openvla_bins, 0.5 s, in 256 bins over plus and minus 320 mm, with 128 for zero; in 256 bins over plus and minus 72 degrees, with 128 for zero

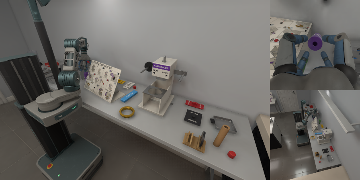R -516 -214 1268, -2 95 33, -24 -32 92, 68, tips 0 -43 158, 44 0 158, 0 43 158, -43 0 158. Base. Camera 647, 2 -86 -52

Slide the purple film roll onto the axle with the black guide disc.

129 138 134 128 127 128 109 128 128 128 128 128 128 128 128 128 128 128 128 128 128 128
